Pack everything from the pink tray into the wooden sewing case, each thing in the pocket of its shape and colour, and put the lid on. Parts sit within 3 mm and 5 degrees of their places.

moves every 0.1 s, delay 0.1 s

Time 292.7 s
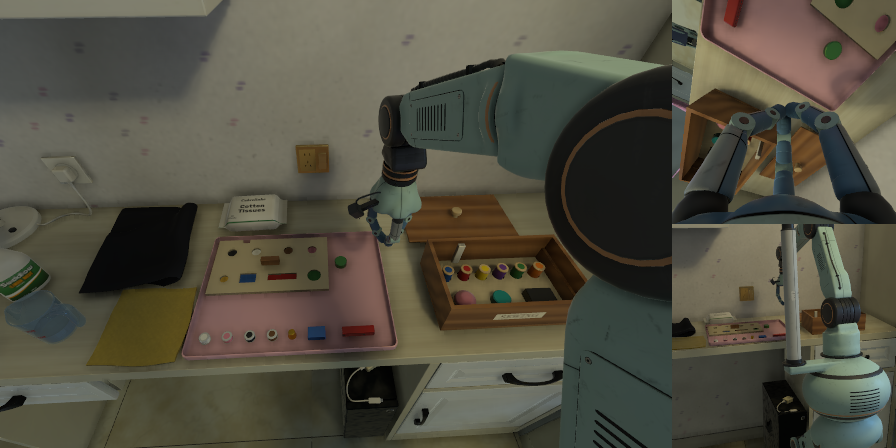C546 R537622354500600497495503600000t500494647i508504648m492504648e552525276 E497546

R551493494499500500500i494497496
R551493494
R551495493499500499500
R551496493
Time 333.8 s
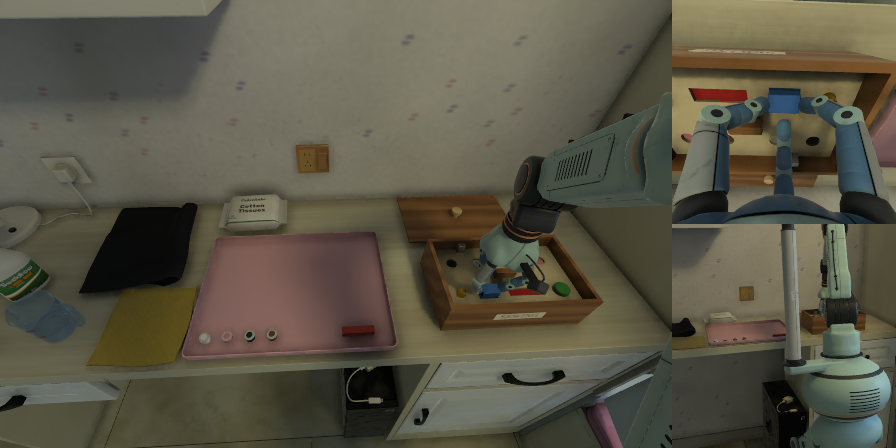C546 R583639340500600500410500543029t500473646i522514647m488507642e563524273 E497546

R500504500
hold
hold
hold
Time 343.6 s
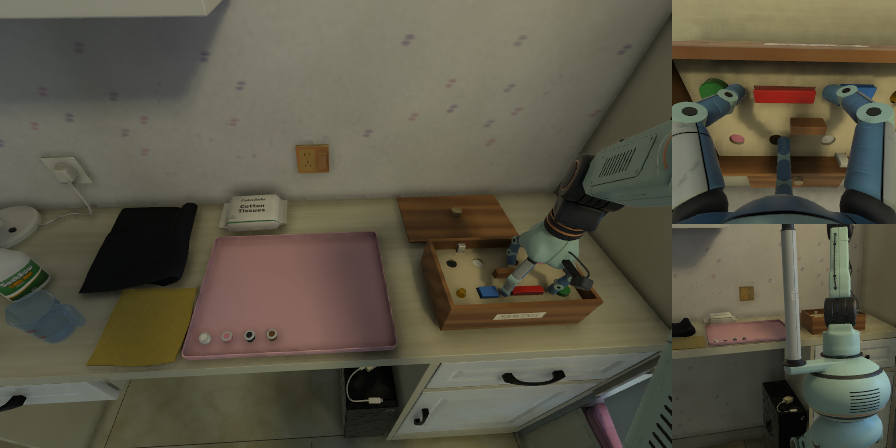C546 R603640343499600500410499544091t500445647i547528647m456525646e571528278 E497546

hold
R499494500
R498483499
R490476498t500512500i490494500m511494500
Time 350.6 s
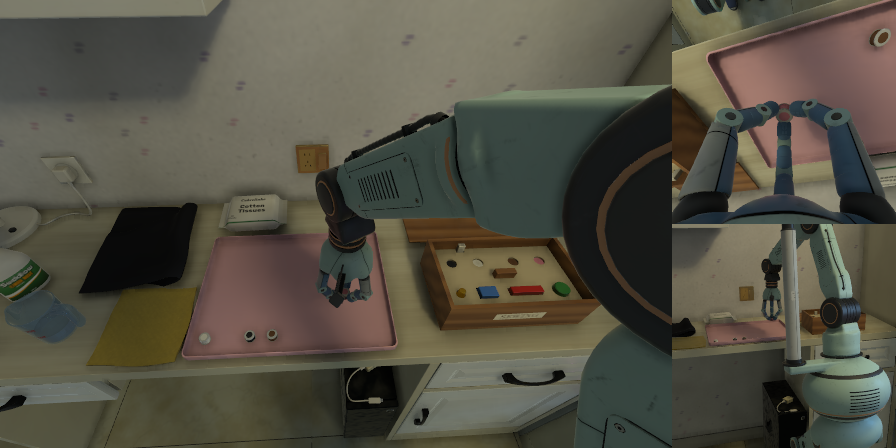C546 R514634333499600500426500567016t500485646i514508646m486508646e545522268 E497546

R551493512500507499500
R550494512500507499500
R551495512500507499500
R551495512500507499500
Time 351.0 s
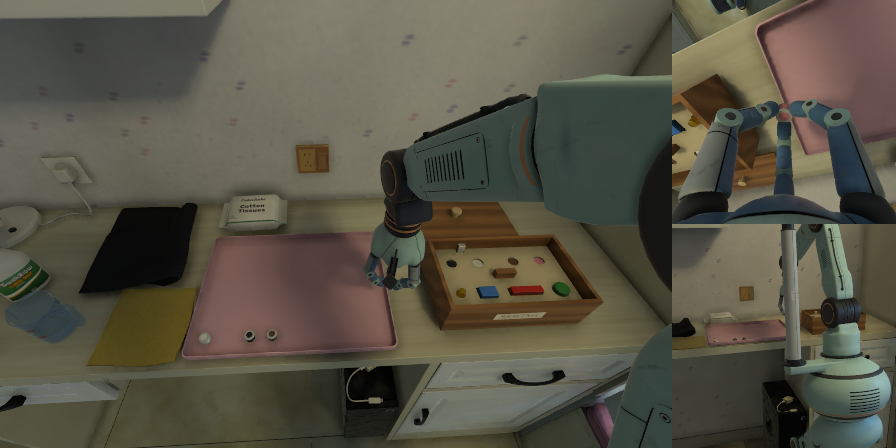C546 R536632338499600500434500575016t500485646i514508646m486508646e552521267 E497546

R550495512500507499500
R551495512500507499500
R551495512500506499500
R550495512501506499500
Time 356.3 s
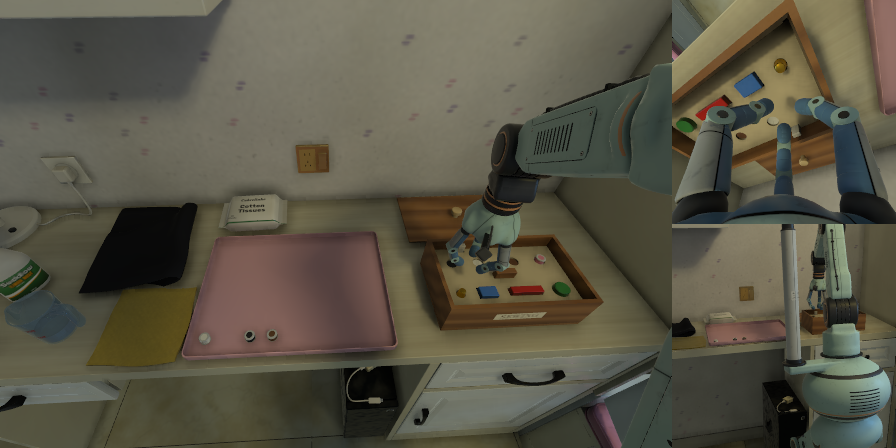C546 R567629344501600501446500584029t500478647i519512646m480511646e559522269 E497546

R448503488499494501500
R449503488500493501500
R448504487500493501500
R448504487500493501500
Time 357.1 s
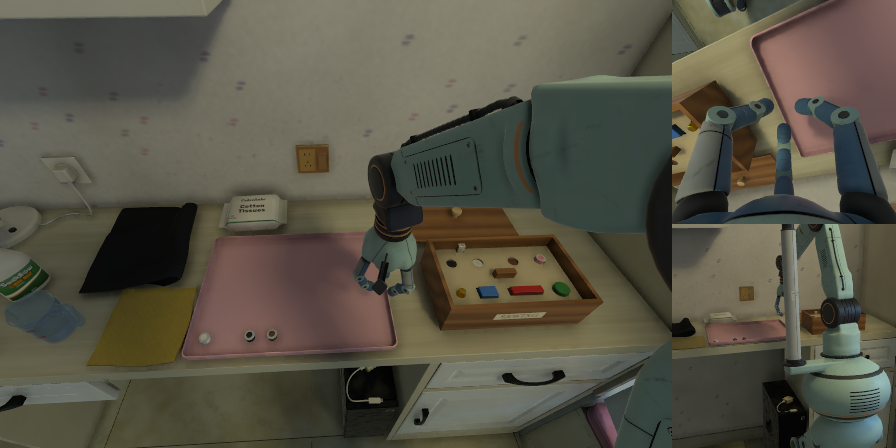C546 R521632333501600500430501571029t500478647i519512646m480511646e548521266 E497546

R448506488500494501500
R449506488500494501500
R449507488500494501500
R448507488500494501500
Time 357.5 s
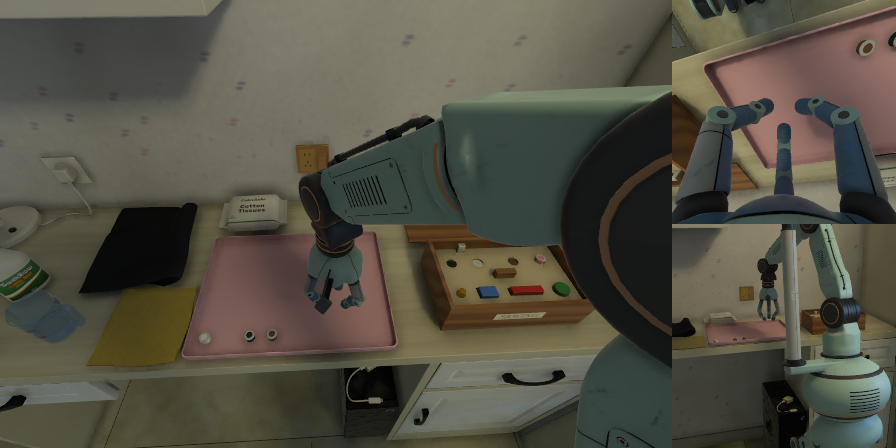C546 R498635327501600500424500564029t500478647i519512646m480511646e540523269 E497546

R448508488499495501500
R450509488499495501500
R450510489500495501500
R450514489500495501500
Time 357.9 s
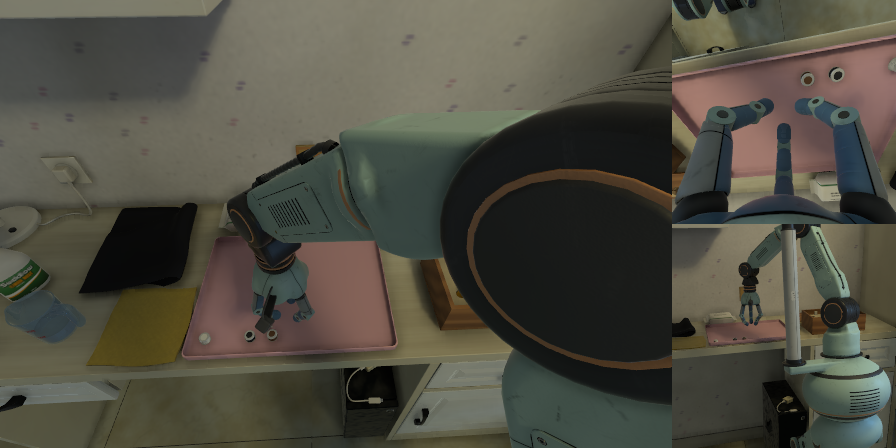C546 R475639322500600500419500558029t500478647i519512646m480511646e529528272 E497546

R454518489500496501500
R467523492500497501500
R482524496500498501500
R493517499
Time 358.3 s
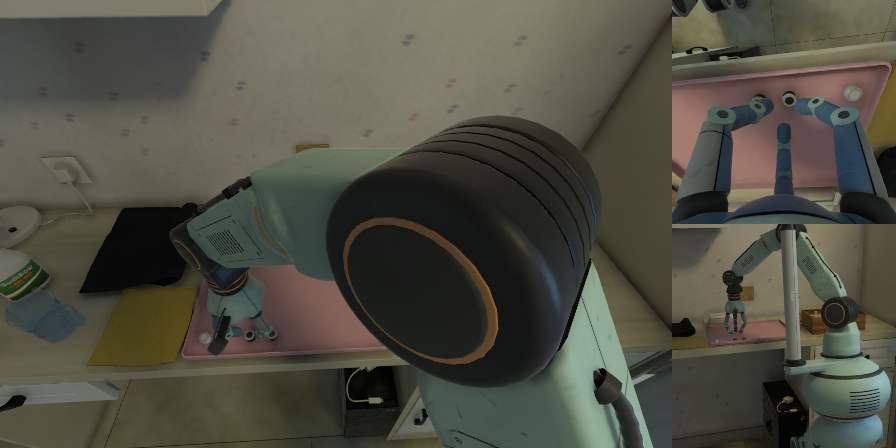C546 R461648318500600500416500554029t500478647i519512646m480511646e518535276 E497546

R498508500
hold
hold
hold
hold
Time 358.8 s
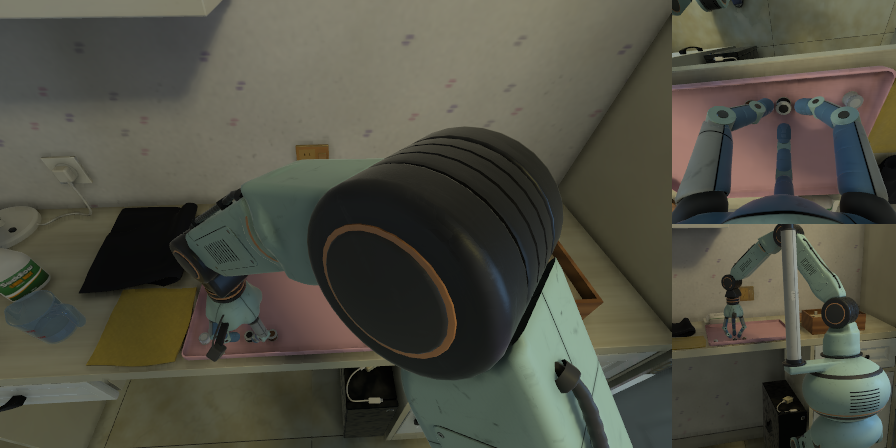C546 R460650318500600500416500554029t500478647i519512646m480511646e517536276 E497546

hold
R500506500
R500511501t500505500i497498500m504498500
R500510501
R500505500t500505500i497498500m504498500
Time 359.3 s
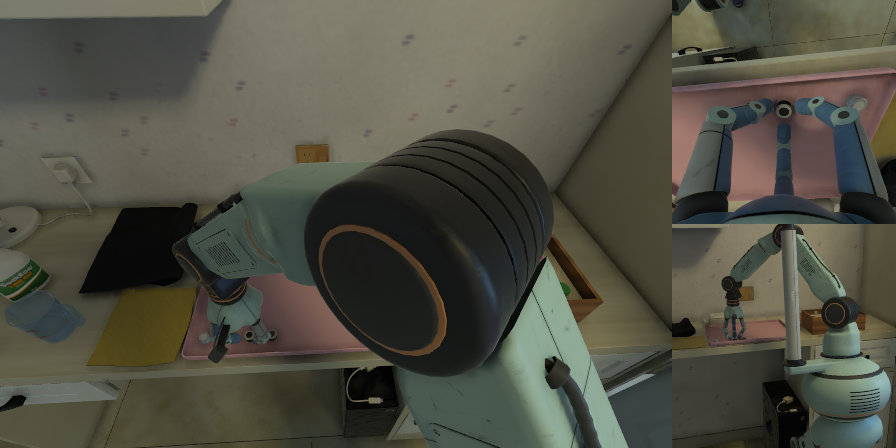C546 R460653318500600500416500554026t500480647i518511646m481511647e516537277 E497546

R501502500t500505500i497498500m504498500
Rt500505500i497498500m504498500
Rt500505500i497498500m504497500
Rt500502499i498498499m503498499
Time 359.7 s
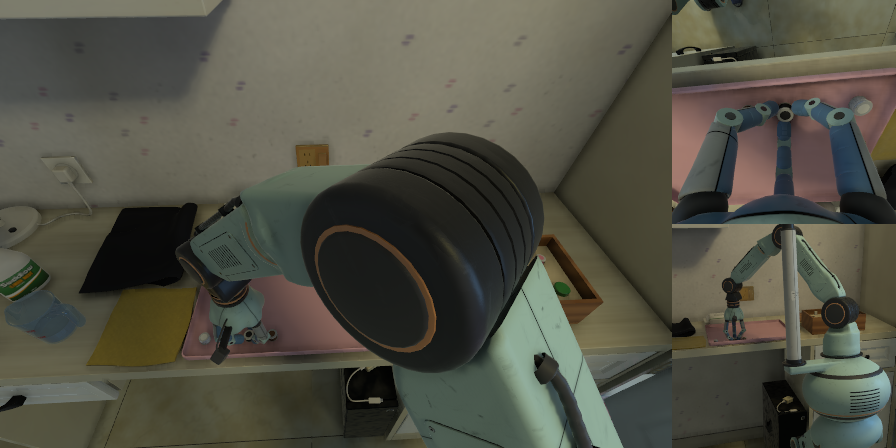C546 R460654319500600500416500554018t500485647i516510647m485509647e516537278 E497546

Rt500505497i493496496m507496496
Rt500509495i488493494m511493493
Rt500510495i488493494m512493493
hold
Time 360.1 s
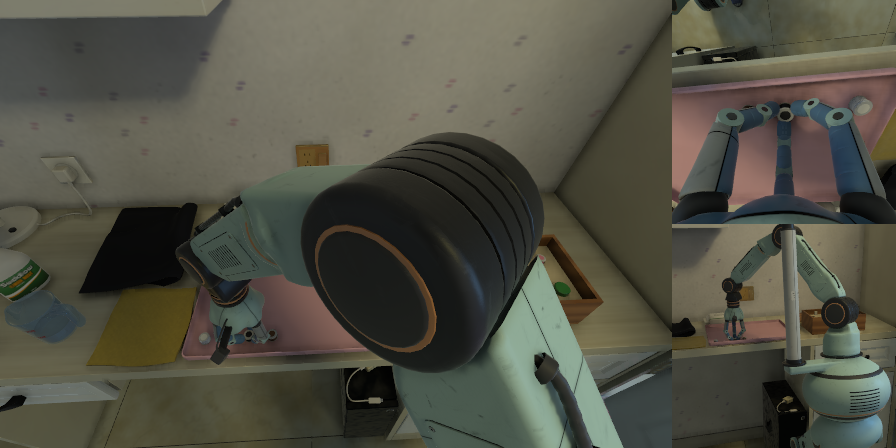C546 R460654319500600500416500554016t500486646i515509646m486508646e516537278 E497546

hold
R503492501500499500500
R508484503500498500500
R522481507500496500500
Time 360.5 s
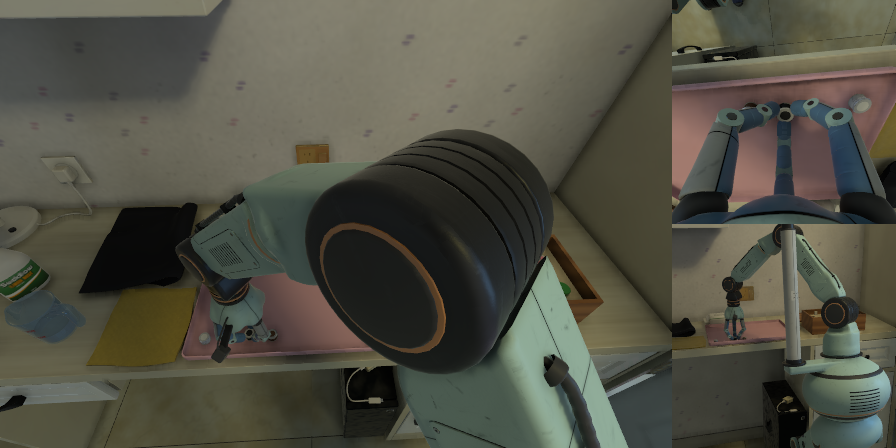C546 R462650319500600500415500553016t500486646i515509646m486508646e518536277 E497546

R535483511500494500500
R544485515500492500500
R548486516500490500500
R549487516500489500500
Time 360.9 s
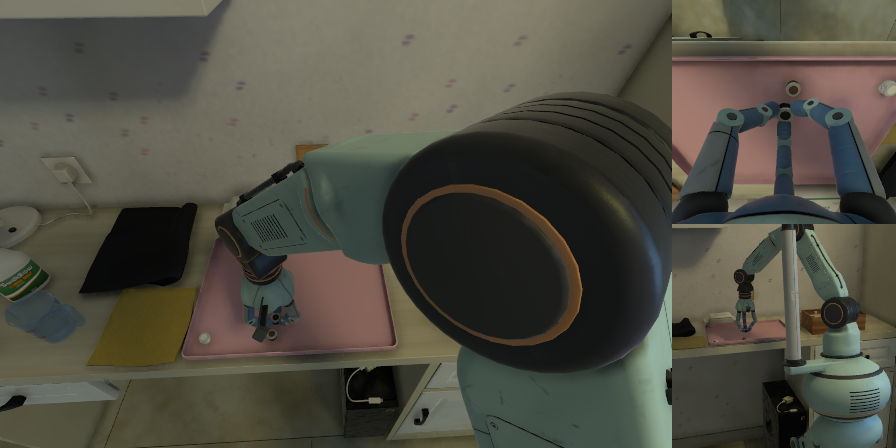C546 R480643325499600500409499542016t500486646i515509646m486508646e530529275 E497546

R548488516500489500500
R549488516500489500500
R548488516500488500500
R548488517500487500500
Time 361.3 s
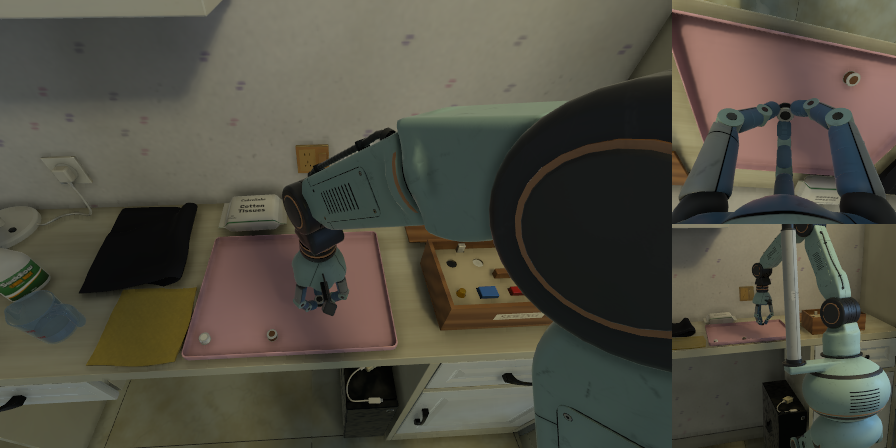C546 R501638332498600500403498526016t500486646i515509646m486508646e540525272 E497546

R548488516500487500500
R549489516500487500500
R550489517501487500500
R549490517501488500500
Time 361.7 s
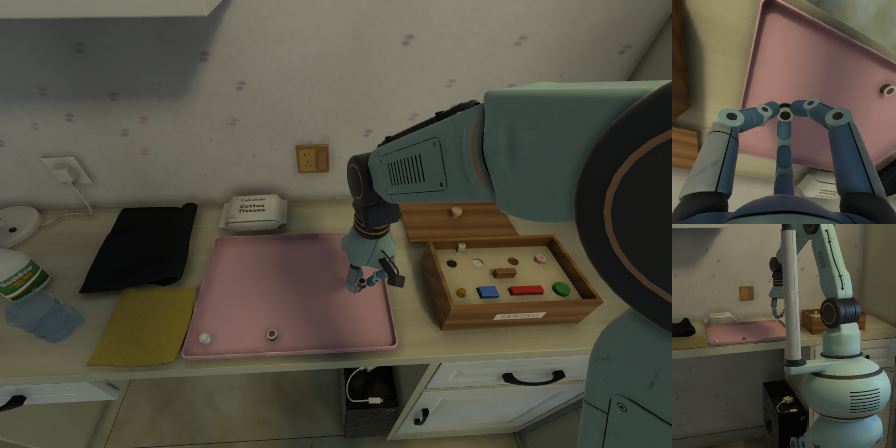C546 R523633340497600500400497506016t500486646i515509646m486508646e548523270 E497546

R548491516500488499500
R549491517500488499500
R550492517501488500500
R549495517501489500500
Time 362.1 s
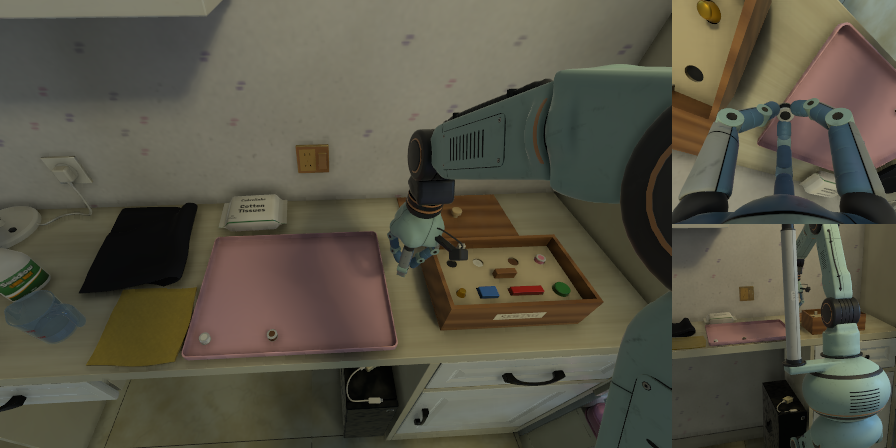C546 R545629347496600500401496488016t500486646i515509646m486508646e554523272 E497546

R549497517500489500500
R547503516500490500500
R542510514501492499500
R530518510501494499500
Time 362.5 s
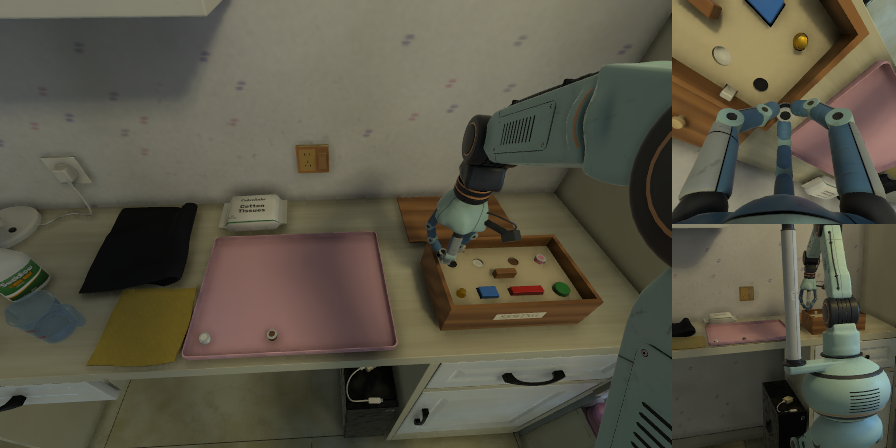C546 R566630354496600499404496473016t500486646i515509646m486508646e560526278 E497546

R515522505
R506517503501498499500
R501508501
R499502499500500500500
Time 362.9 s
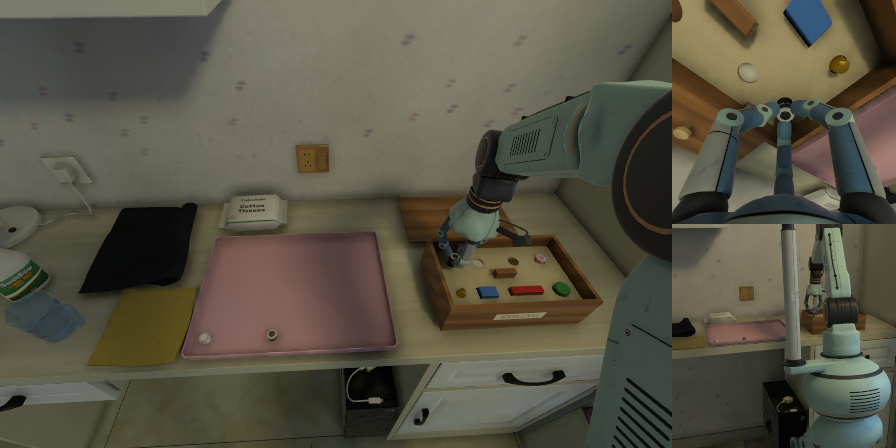C546 R570637355497600500405497470016t500486646i515509646m486508646e561529281 E497546

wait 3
R500500500
hold
hold
R500503501
R500505501
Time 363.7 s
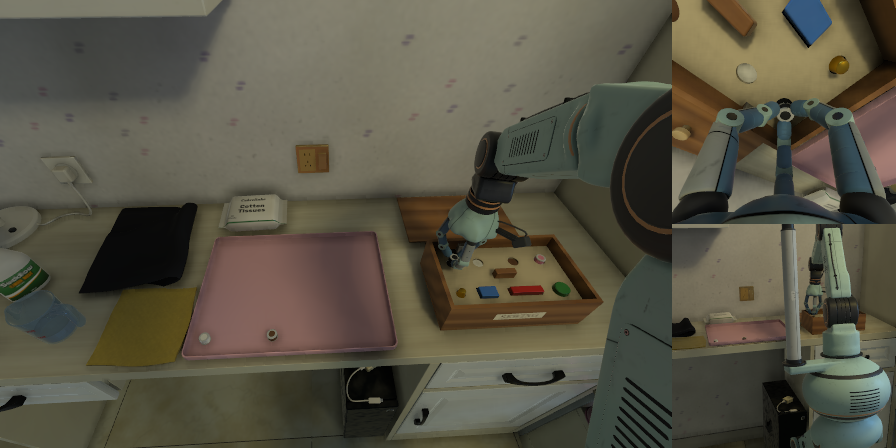C546 R570638355496600500405497470016t500486646i515509646m486508646e561529282 E497546

R500506501
R500507500
hold
R500501500
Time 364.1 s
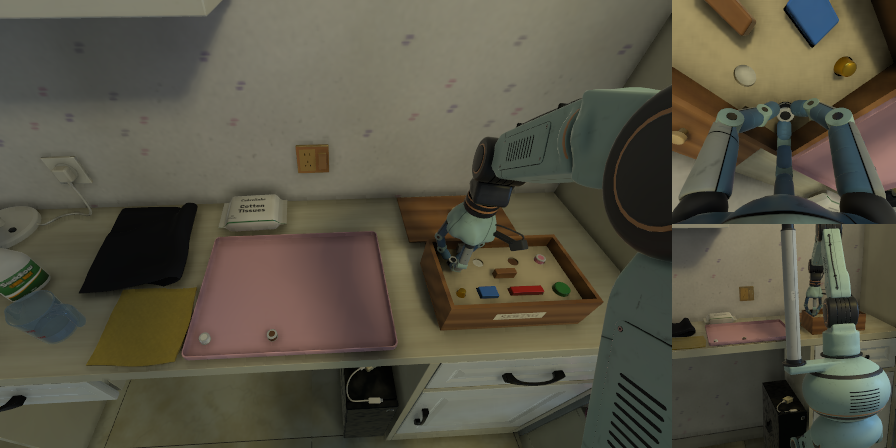C546 R570640355496600500405496470016t500486646i515509646m486508646e561530283 E497546

hold
Ri488494494m510493494
Rt500507497i491496496m508495496
Rt500502499i497499499m503498499
Rt500499500i501500500m499501500
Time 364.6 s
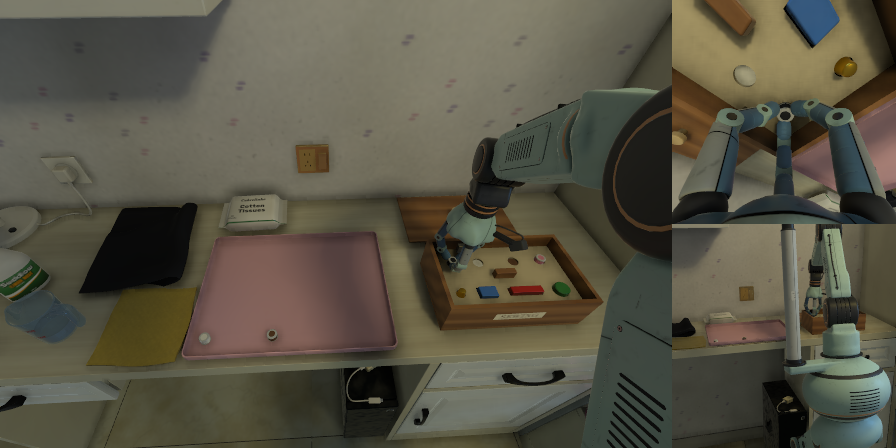C546 R570640355496600500405497470016t500486646i515509646m486508646e561530283 E497546

Rt500497500i503501500m498502500
Rt500495500i505502500m496503500
Rt500491500i507504500m494504500
Rt500493500i504503500m495502500
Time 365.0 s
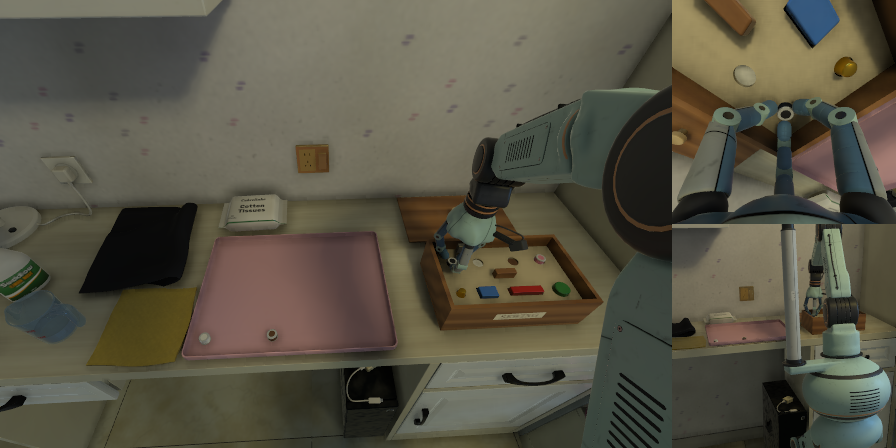C546 R570640355496600500405497470026t500480647i519511646m482511647e561530283 E497546

Ri501501500m497501500
R500498500t500499500
R499489500
R497479499i501500500
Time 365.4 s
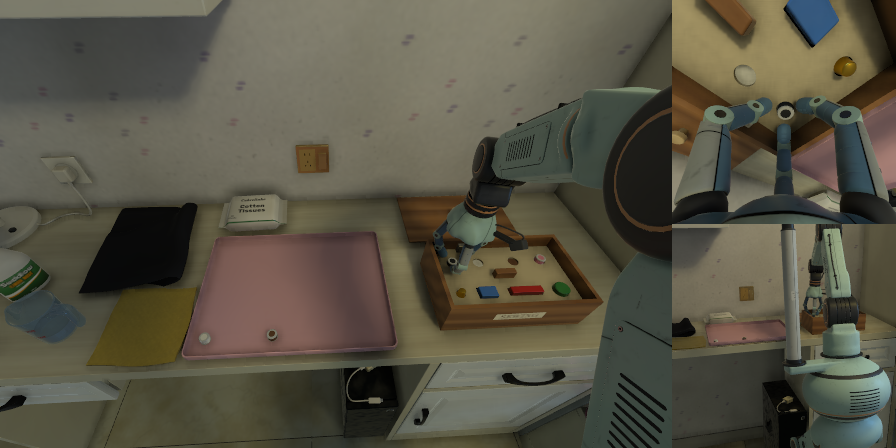C546 R570638355496600500405497470032t500476647i521512646m479512647e561529282 E497546

R485476495500501500500t500504499i496498499m505497499
R472479491500502500500t500501500i501500500m501500500
R460487489500503499500t500504499i496497499m505497499
R453493487499503499500t500500501i500500501m499501501
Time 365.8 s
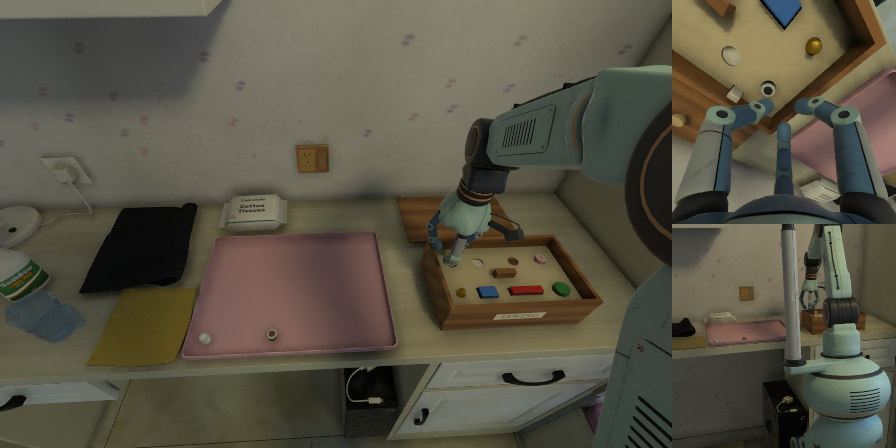C546 R558629352497600500404497473028t500478646i520511646m482511646e557525275 E497546

R450498486499503500500
R449501485500504500500
R450503485500504500500t500499500
R450505485499504501500m499500500
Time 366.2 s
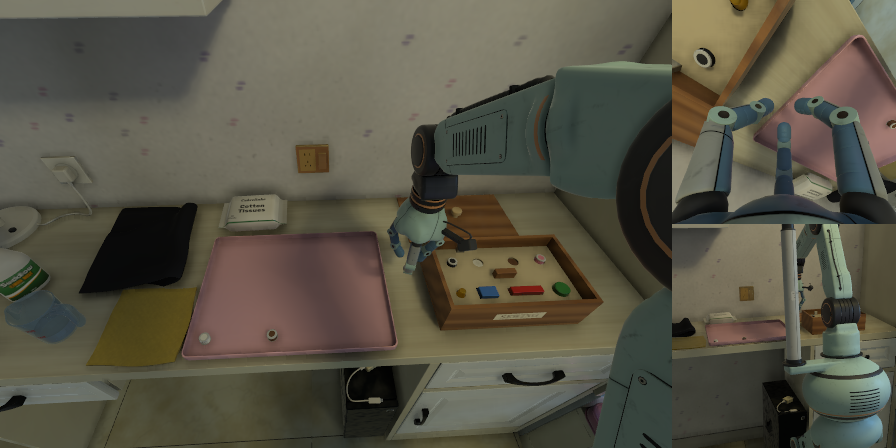C546 R536629346498600500402499478029t500478647i520511647m481511647e551523271 E497546

R450506486499504501500
R450506486500504500500
R449506485500504500500
R450506486500504500500
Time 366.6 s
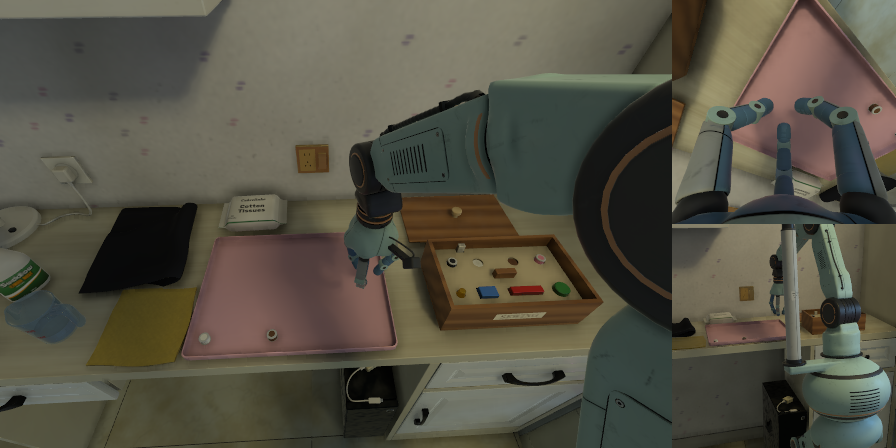C546 R514632339499600500401499484029t500477647i520511647m480511647e545523271 E497546

R450507486500504500500
R451508486500504500500
R451508486499505501500
R451508486499505501500
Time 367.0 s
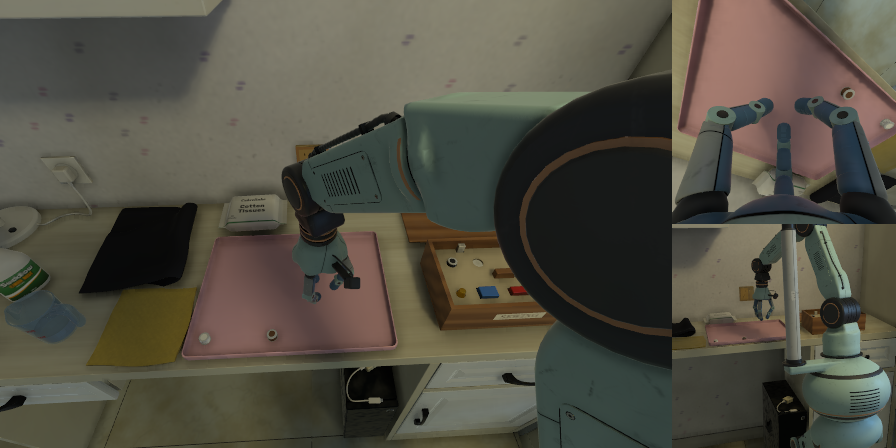C546 R492635333499600500400499491029t500477647i520511647m480511647e536526274 E497546

R450508486500504500500
R449508486500504500500
R450508486500504501500
R450509486500504501500
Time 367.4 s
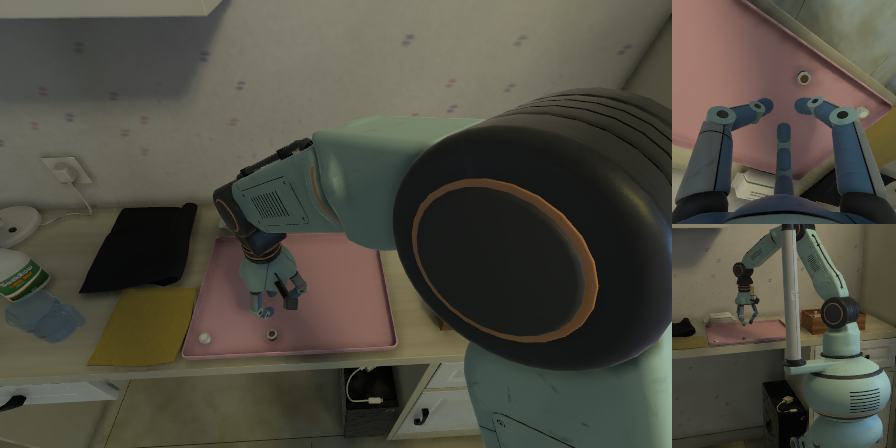C546 R469639327500600500400500498029t500477647i520511647m480511647e525532276 E497546

R451510486500503500500
R450510485500503500500
R452511486500503501500
R456512487500503501500
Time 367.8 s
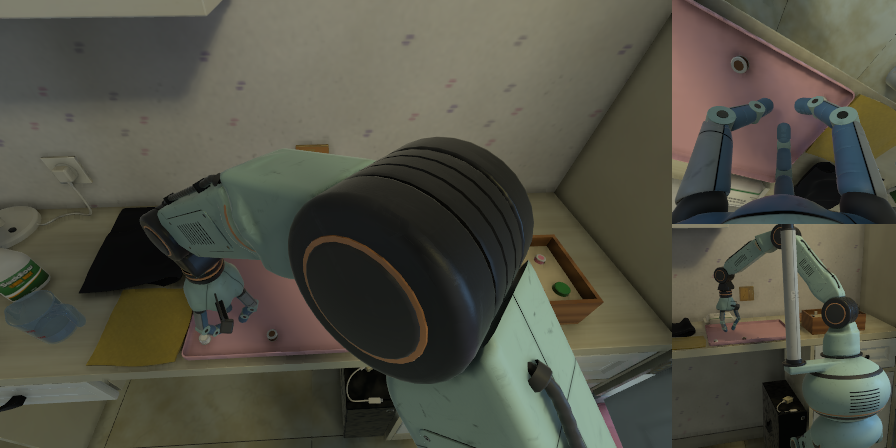C546 R448643320500600500400500503029t500477647i520511647m480511647e511540277 E497546

R467515491
R481516495
R492512498
R498506499
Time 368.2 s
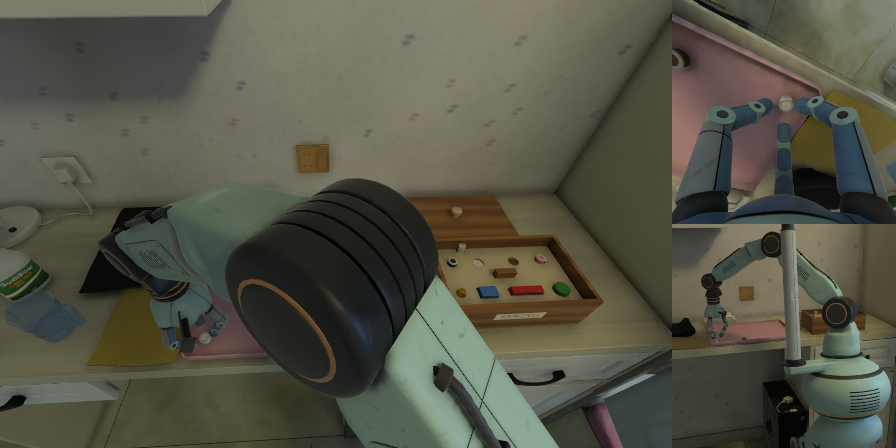C546 R438649317500600500400500504029t500477647i520511647m480511647e504546277 E497546

R500502500
hold
hold
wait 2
R500505500
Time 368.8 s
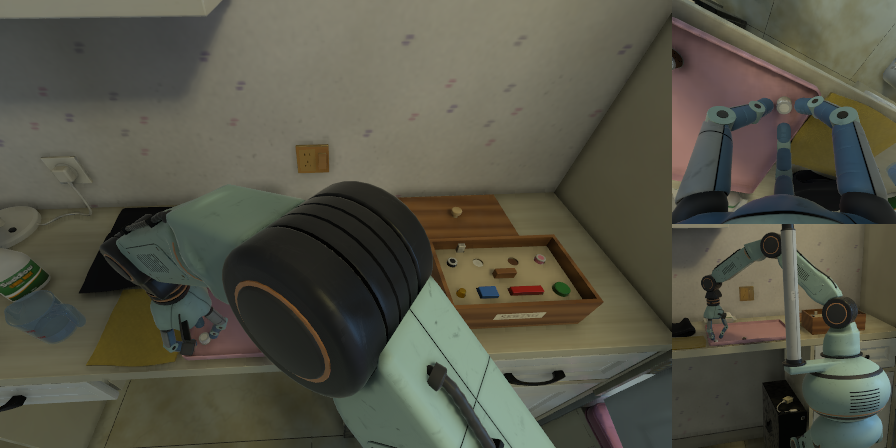C546 R438650317500600500400500504029t500477647i520511647m480511647e504546277 E497546

R500510499t500506500i495497500m505497500
R500510499
R500506500i495497500m505497500
R500503500t500506500i495497500m506497500
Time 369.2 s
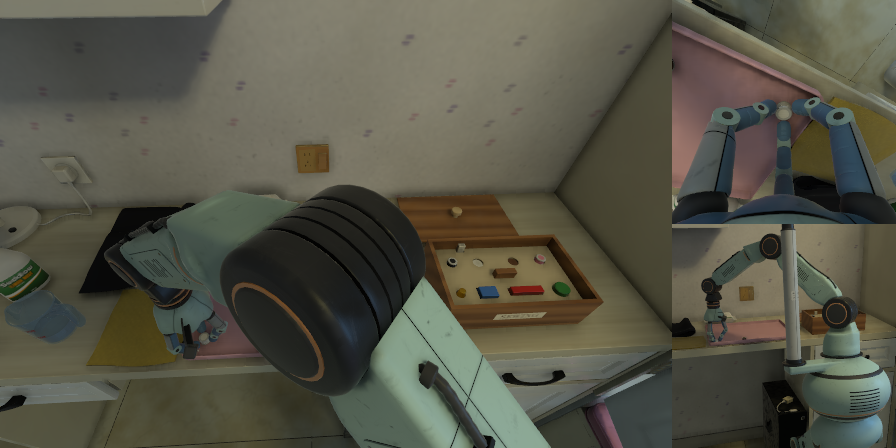C546 R438653317500600500400500504020t500483647i515509647m484509647e503548278 E497546

Rt500506500i497498500m506497500
Rt500503498i495497497m505498497
Rt500506496i491495494m509495494
R500500500t500509494i486492491m513492491
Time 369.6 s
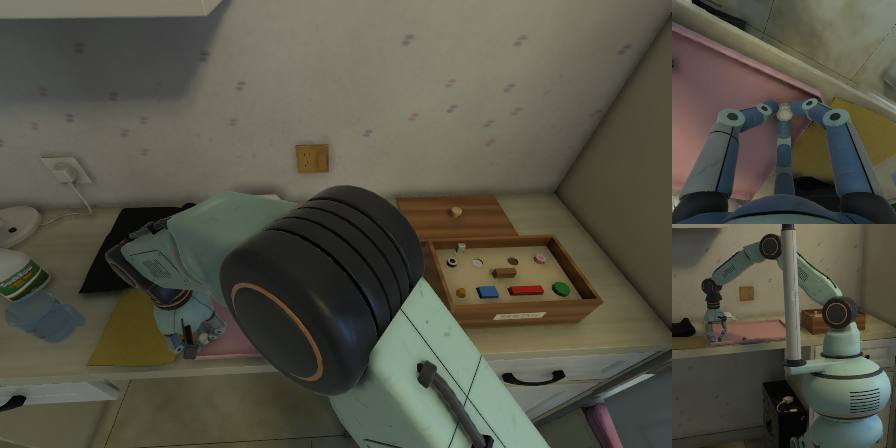C546 R438654317500600500400500504017t500484647i514508647m486508647e503548278 E497546

R503493501t500508496i489494494m511493494
R509485503
R523484506500498500500
R536485509500496500500
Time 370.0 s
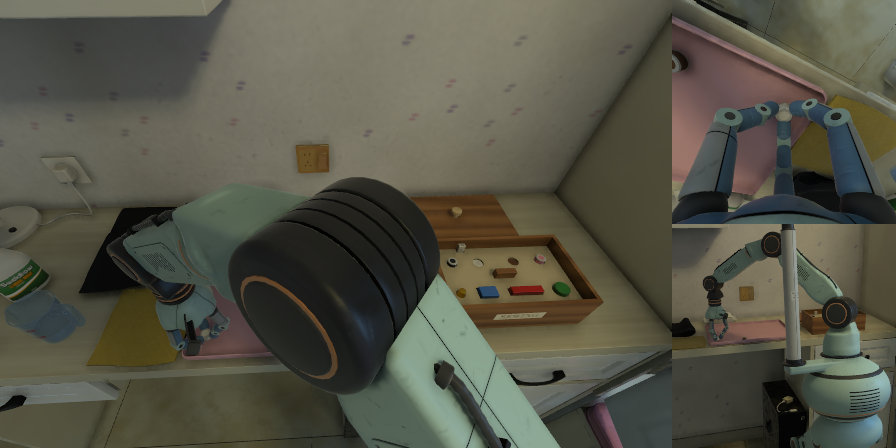C546 R443649318500600500400500503016t500484646i514508646m486508647e507543277 E497546

R545487512500495500500
R550488513500495499500t500509496i489494494m512493493
R551489513500494499500i488494494m513493493
R550489513500493500500
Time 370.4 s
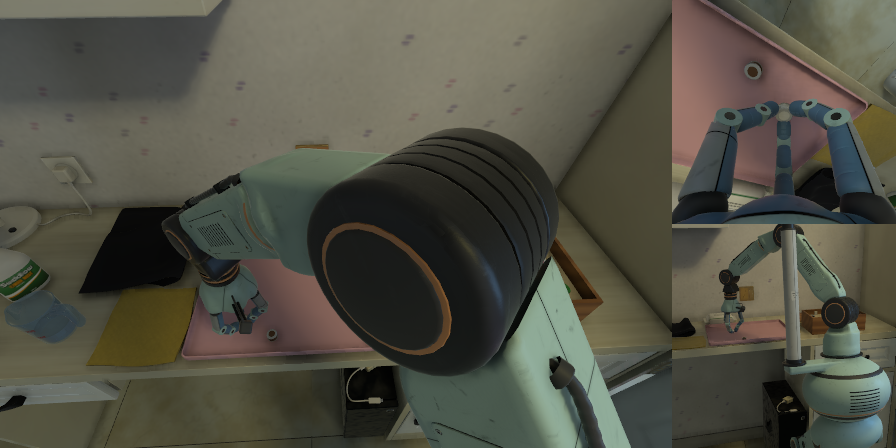C546 R463643324499600500400499495016t500485646i514508646m486508646e520534277 E497546

R550490513500493499500
R550491513500493499500
R551491513500493499500
R550491513500493499500
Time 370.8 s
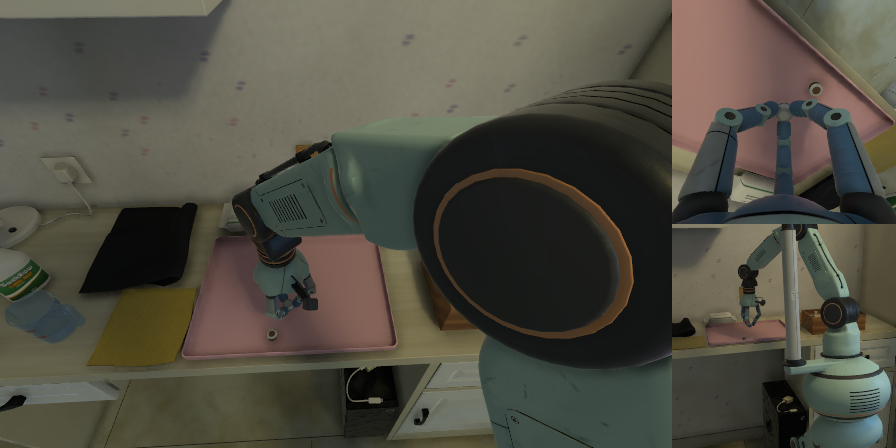C546 R486639330499600500401499484016t500485646i514508646m486508646e533528274 E497546

R550491513500492499500
R549491513500492499500
R549491514500492499500
R550491513500492500500
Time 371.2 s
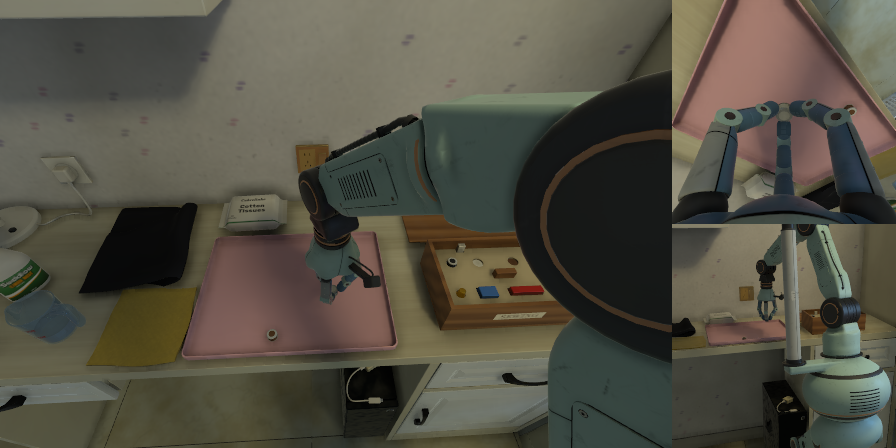C546 R508635336500600500404500472016t500485646i514508646m486508646e543524272 E497546

R551491513500492500500
R550492513500492499500
R549493513500492499500
R550493514500493499500
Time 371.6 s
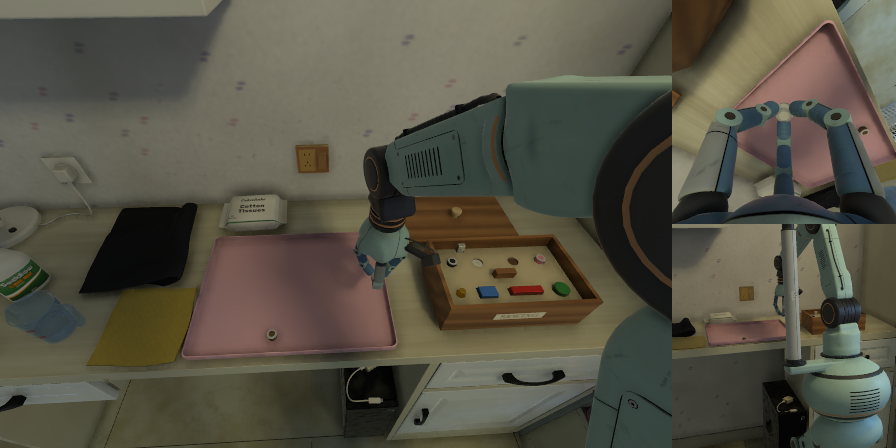C546 R530632341499600500408499460016t500485646i514508646m486508646e550522270 E497546

R551493514500493499500
R551493514500493499500
R550495513500493499500
R549496513500493499500
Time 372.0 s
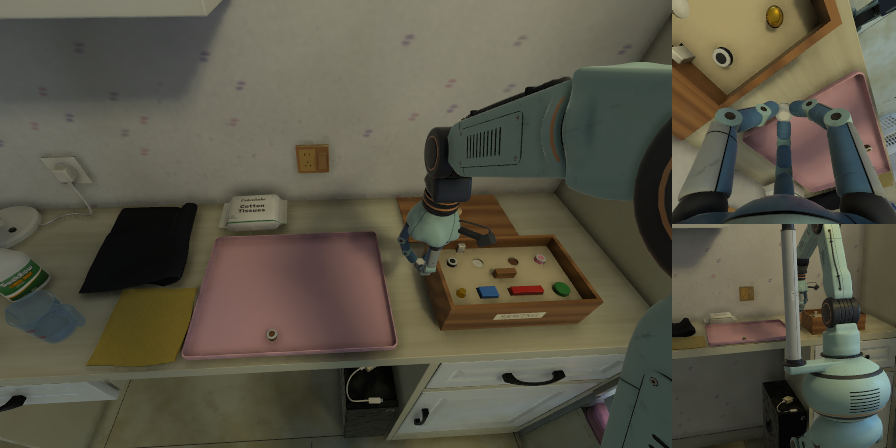C546 R553629347499600500413499451016t500485646i514508646m486508646e555523272 E497546

R550498514500493499500
R550500514500494500500
R549505514501495500500
R545511512501495499500
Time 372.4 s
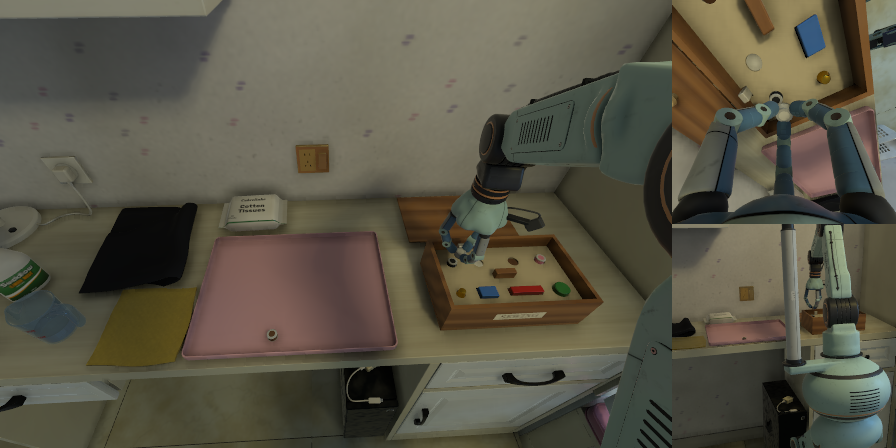C546 R575629353499600500418499443016t500485646i514508646m486508646e562526277 E497546

R531518508500496499500
R516521505
R507516503
R502508500
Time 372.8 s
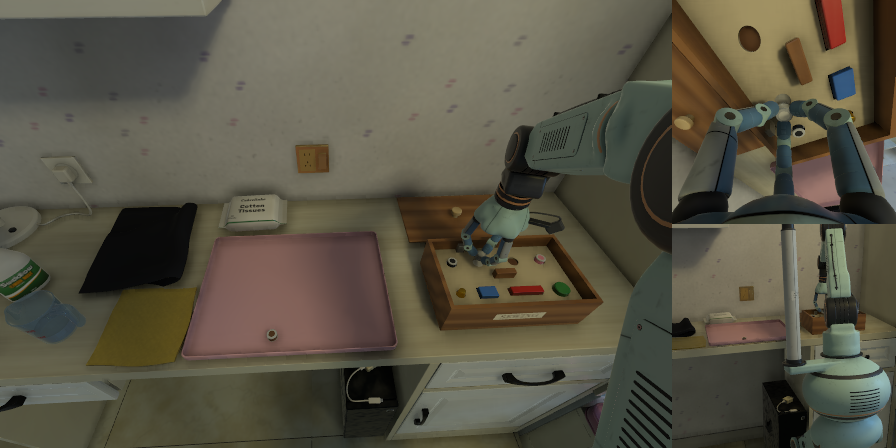C546 R584637356500600499420499440016t500485646i514508646m486508646e566530283 E497546

hold
hold
hold
hold
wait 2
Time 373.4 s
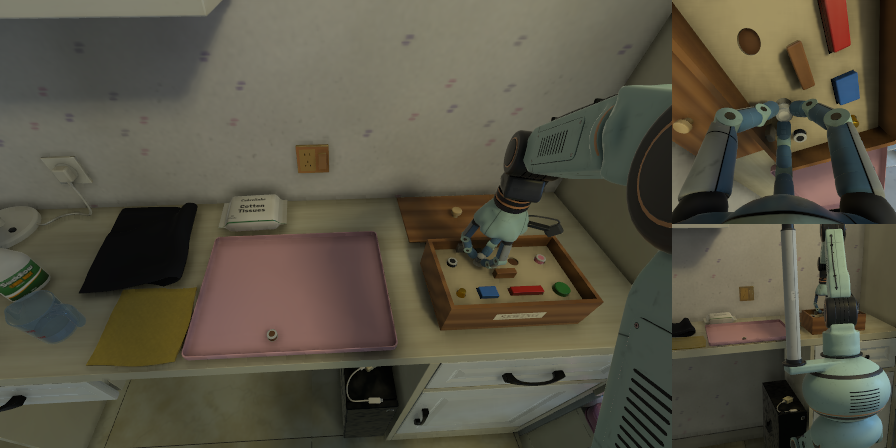C546 R584637356500600500420500440016t500485646i514508646m486508646e566530283 E497546

hold
R500502501
R500505501
R500507500
R500508500
hold
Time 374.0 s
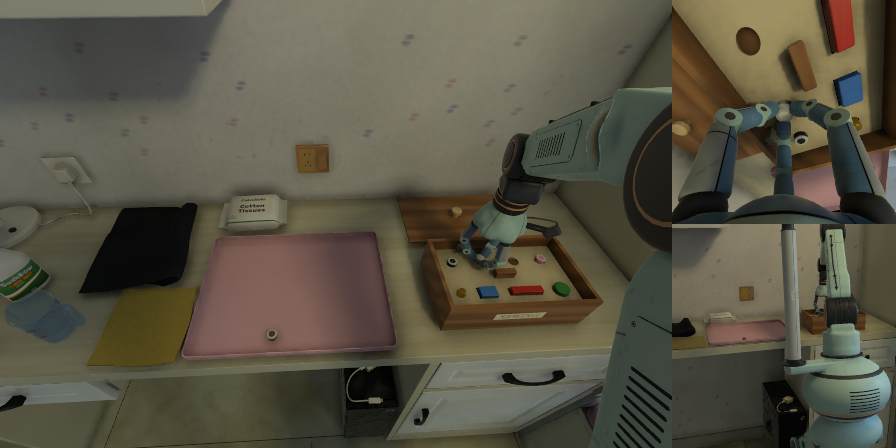C546 R584639356500600500420500440016t500485646i514508646m486508646e566531284 E497546

hold
hold
Rt500507497i491496496m510494495
Rt500502499i497499499m503498499
Rt500499500i501500500m499501500
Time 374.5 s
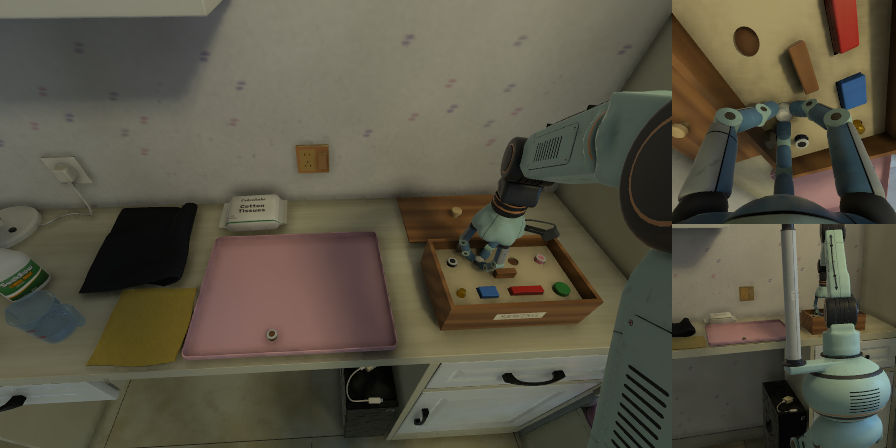C546 R584640356500600500420500440016t500484646i514508646m486508647e566531285 E497546

Rt500497500i503501500m497502500
Rt500495500i504502500m496503500
Rt500494500i505503500m495503500
hold
